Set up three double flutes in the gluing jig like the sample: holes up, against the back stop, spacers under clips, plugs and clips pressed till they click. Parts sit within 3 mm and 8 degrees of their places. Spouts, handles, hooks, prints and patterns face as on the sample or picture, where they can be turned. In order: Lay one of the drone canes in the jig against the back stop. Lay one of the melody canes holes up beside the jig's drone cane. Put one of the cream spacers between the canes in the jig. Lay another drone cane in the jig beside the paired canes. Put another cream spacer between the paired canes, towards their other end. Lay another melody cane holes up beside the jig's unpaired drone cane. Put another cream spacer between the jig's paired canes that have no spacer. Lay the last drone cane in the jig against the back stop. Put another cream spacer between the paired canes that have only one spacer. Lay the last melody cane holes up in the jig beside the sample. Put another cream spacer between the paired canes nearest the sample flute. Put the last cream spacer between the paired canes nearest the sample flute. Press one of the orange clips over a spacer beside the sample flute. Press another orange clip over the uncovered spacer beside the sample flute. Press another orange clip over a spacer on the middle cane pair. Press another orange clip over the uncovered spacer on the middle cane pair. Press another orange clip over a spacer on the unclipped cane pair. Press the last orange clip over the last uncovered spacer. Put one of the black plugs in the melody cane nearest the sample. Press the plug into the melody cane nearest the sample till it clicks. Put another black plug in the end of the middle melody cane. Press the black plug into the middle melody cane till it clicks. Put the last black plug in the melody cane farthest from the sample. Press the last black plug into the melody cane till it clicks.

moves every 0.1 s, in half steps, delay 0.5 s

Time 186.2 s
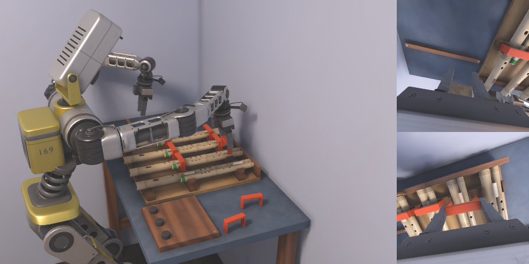C526 R527710660516599505530500405074e485655594 L436704718484598494536500407040e374644733

R500534500
R500528500
R502516500
R504508500
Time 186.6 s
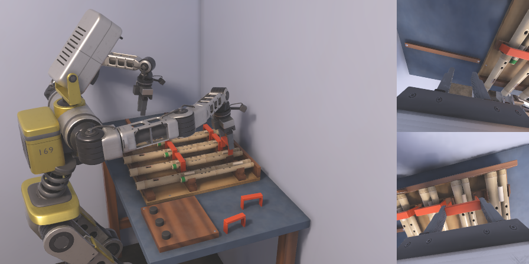C526 R527712662516598507536500407074e484656595 L436704718484598494536500407040e374644733

R502508500
R500512500
R500524500
R500536500
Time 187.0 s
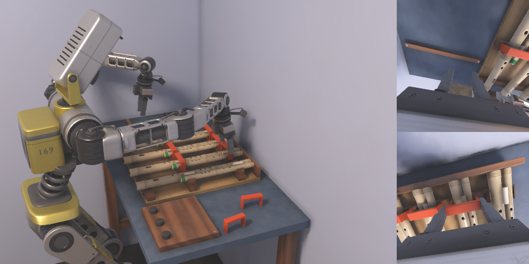C526 R527719662516599506536500407074e484659596 L436704718484598494536500407040e374644733

R500544500
R500548500
hold
R500546500
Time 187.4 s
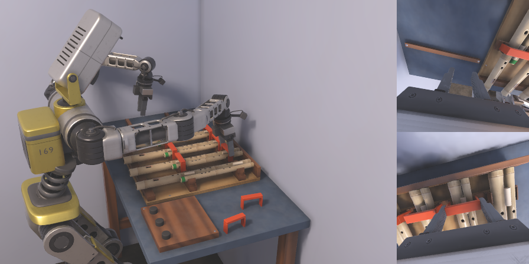C526 R527721662516599506536500407074e483660597 L436704718484598494536500407040e374644733

R500528500
R500510500 L506502503
R500506500
hold
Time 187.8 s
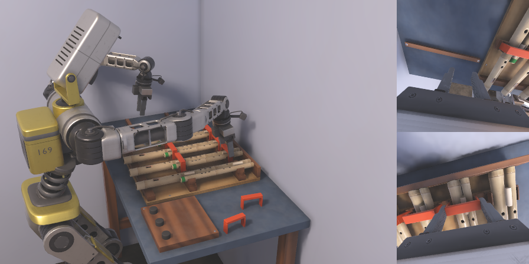C526 R527721662516598506536500407074e483661597 L435703718484599494536500407040e374644733

hold
hold
R502502500500500500500
hold
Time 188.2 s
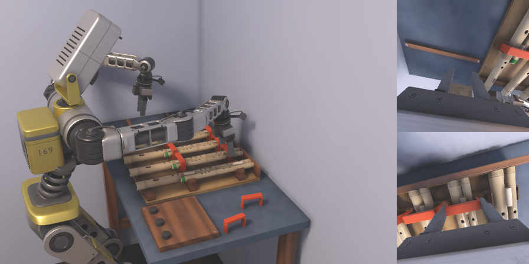C526 R527721662517598506536500407074e484661596 L436704718484598494536500407040e374645733

hold
hold
R500500500
hold
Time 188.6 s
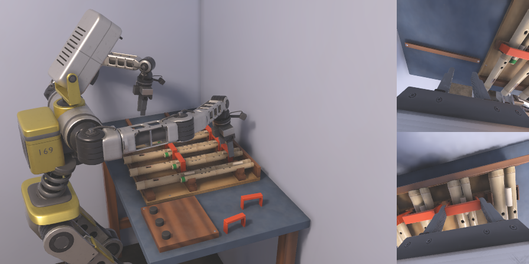C526 R527721662517598506536500407074e484661596 L436703718484598494536500407040e374644733

hold
hold
R500500500500500500510
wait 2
R500492500500500502500
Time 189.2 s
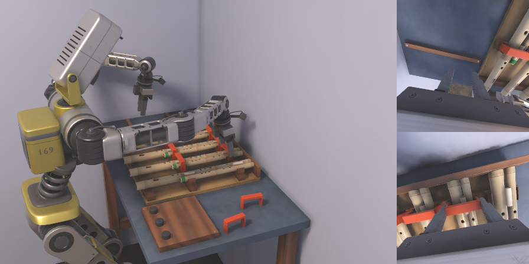C526 R527721662517598506536500407074e484660596 L436704718484598494536500407040e374644733

R500478500
R503456490500502502500
R507434475498504504500
R512434447497504506500
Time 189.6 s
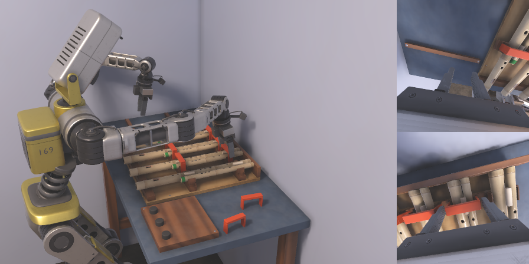C526 R527721662517598506536500407084e484660596 L436704718484598494536500407040e374644733

R519452418497504506500
R526474396499504508500
R529488391499504508500
R527496390497504506500
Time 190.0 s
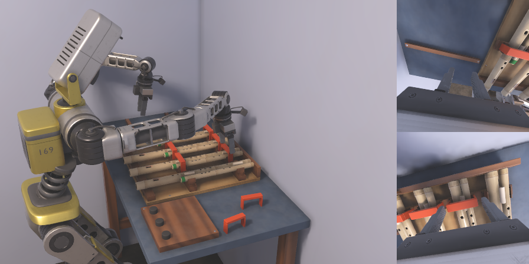C526 R528714661515599506535500406084e484658595 L436704718484598494536500407040e374644733

R527500390497502506500
R529500391497502506500
R529502391497504506500
R527508390497504506500
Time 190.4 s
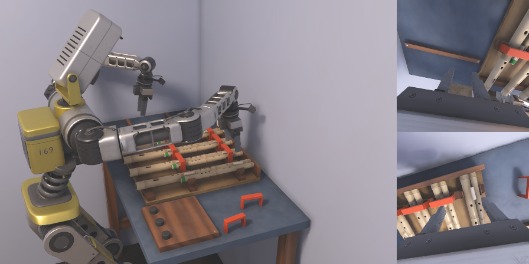C526 R532705642511599504532501405084e490652580 L436704718484598494536500407040e374644733

R527516390497504508500
R525532400497504508500
R522550416497504506500
R513556443497504506500
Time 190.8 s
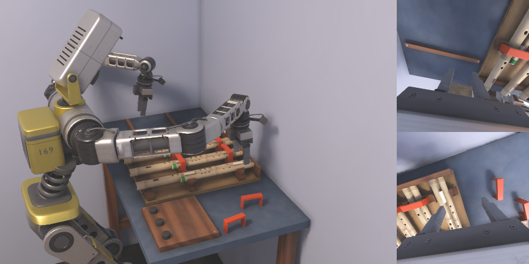C526 R538705619507600502530500405084e492652561 L436704718484598494536500407040e374644733

R505552472
R503534494
R502514500
hold
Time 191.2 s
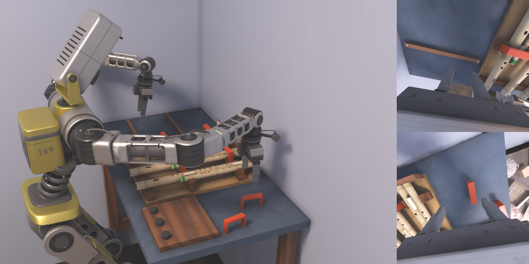C526 R543710596502600501527500404084e491654547 L436704718484598494536500407040e374644733

hold
R500500500500500500460
R500500500500500500460
R500500500500500500468
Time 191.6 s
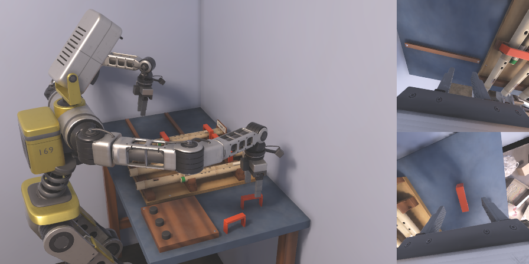C526 R545719591500600500526500403084e490659544 L436704718484598494536500407040e374644733

hold
hold
hold
R500502500
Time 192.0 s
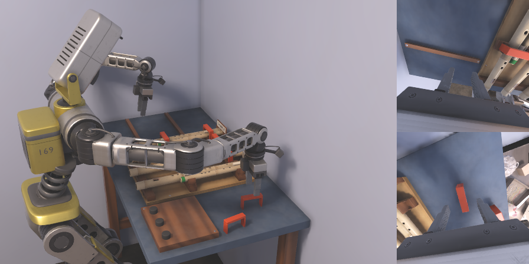C526 R545719591500600500526500403064e490659544 L436704718484598494536500407040e374644733

R500512500
R500524500
R500532500
R500532500500502500500
R500526500
R500518500
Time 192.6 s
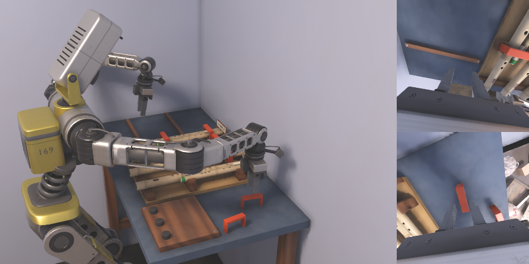C526 R545719591500600500526500403032e490659544 L436704718484598494536500407040e374644733

hold
hold
R500500500
hold
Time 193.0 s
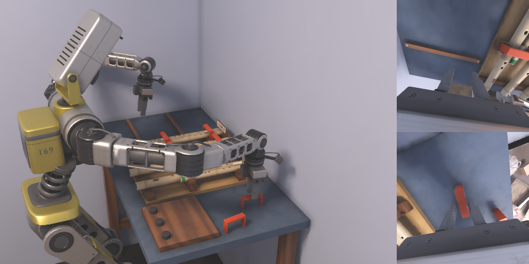C526 R545726591500600500525500403032e490662544 L436704718484598494536500407040e374644733

R500500500500500500478
hold
hold
hold
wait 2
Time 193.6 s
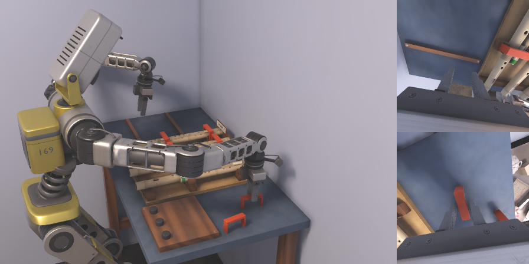C526 R545727591500600500525500403032e490663544 L436704718484598494536500407040e374644733

R500498500
R500486500500502500500
R500470502500510500500
R499448506500528500500
R498432514500544500500
R494430532500554500500
R491440547500560500500e505468531
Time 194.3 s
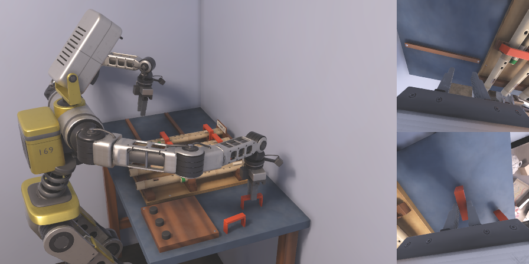C526 R545727591500600500525500403019e490663544 L436704718484598494536500407040e374644733

R487454563500564500500e505470543
R485468577500564500500
R482482589500562500500
R481490596502562500500
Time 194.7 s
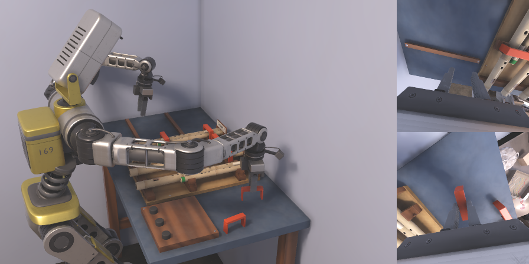C526 R544717592500600500506500400019e491658544 L436704718484598494536500407040e374644733

R481498598502562500500
R481504598500560500500
R481508592500558500500
R485514581500554500500
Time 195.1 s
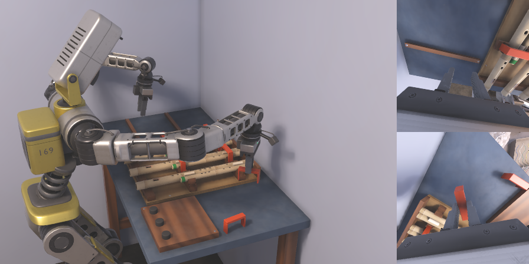C526 R542707605500600500461500408019e492653553 L436704718483598494536500407040e374645733

R490520555500544500500
R494520532500530498500
R499512512500516498500
hold
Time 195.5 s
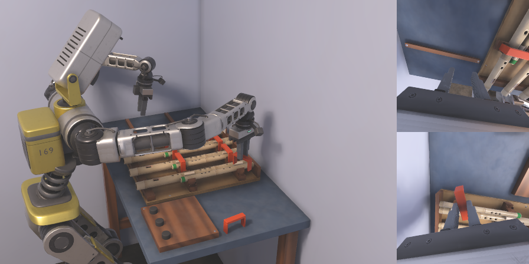C526 R538706626500600500425500434019e491652571 L436704718484598494536500407040e374645733

hold
R500502498
R500516498
R500528500500500502500
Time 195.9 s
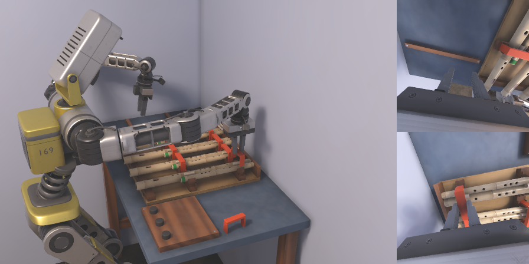C526 R536709639500600500407500462019e489654584 L436704718484598494536500407040e374645733

R500532500
R500528500
R502518500
R504508500
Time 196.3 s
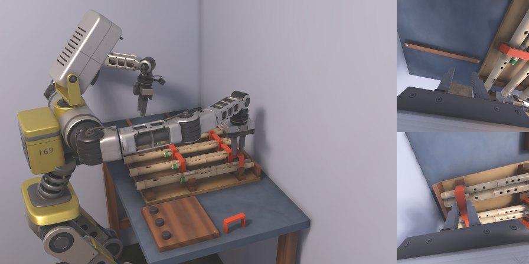C526 R535710639500600500407500464019e489655584 L436704718484598494536500407040e374645733

R504510502
R502510500
R500524500
R500536500
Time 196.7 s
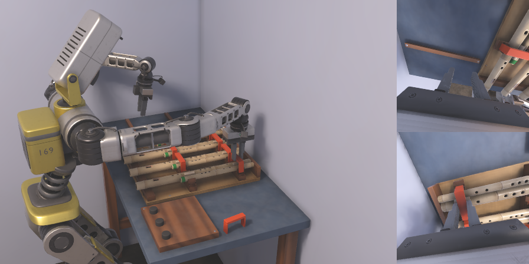C526 R535716639499600500407499464019e489658585 L436704718484598494536500407040e374645733

R500544500
R500548500500500500500
R500550500
R500546500
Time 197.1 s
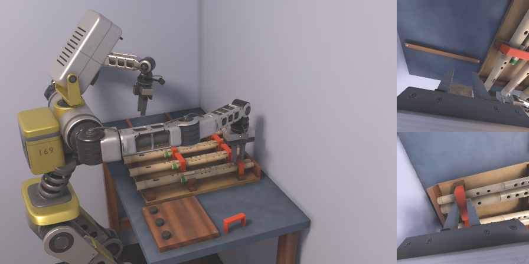C526 R536718639499600500407499464019e488659586 L436704718484598494536500407040e374645733

R500528500
R500510500
R500506500
hold
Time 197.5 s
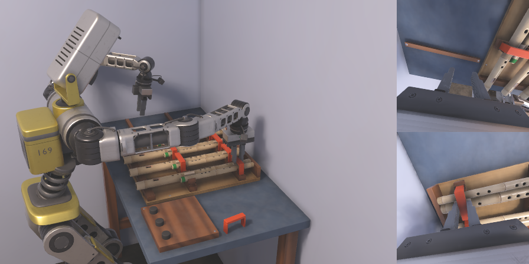C526 R536719639501600501407501464019e488660585 L435703718484599494536500407040e374644733

hold
hold
R502502500500500500500
hold
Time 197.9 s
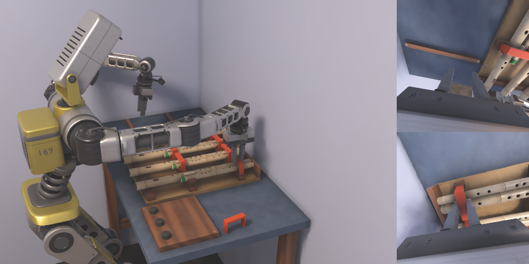C526 R536719639500600501407500464019e489659584 L436704718484598494536500407040e374645733

hold
hold
R500500500
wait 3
R500500500500500500540
R500500500500500500540
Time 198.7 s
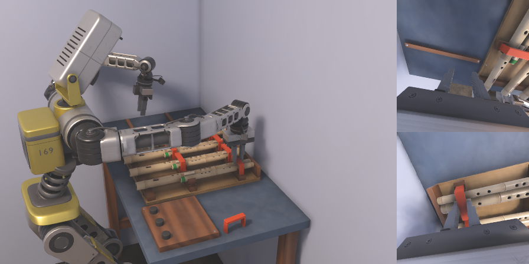C526 R536719639500600501407500464019e489659584 L436703718484598494536500407040e374645733

R500500500500500500540
R500500500500500500538
hold
hold
hold
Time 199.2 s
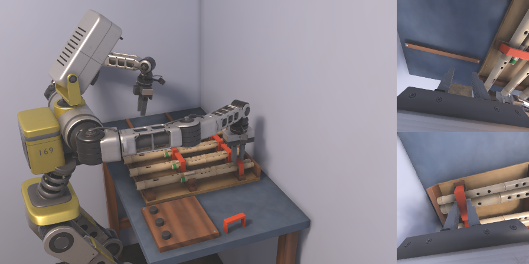C526 R536719639500600501407501464034e489659584 L436704718484598494536500407040e374645733

R500492500
R500480502500500502500
R498472482
R494470449500498500500
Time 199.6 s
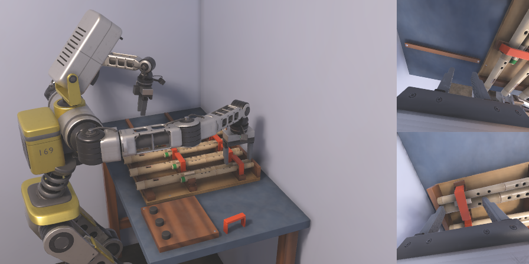C526 R536719639500600501407501464087e489659584 L436704718484598494536500407040e374645733

R493478417500496500500
R489488398500494500500
R488496390500494500500
R489500388500494502500
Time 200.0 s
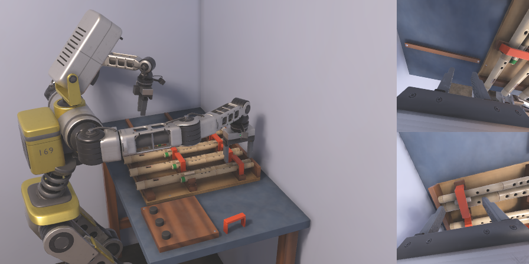C526 R536716639499600501407500464087e489658584 L436704718484598494536500407040e374645733

R488500390500494502500
R488500390498494500500
R488500390498494500500
R488500390500494502500
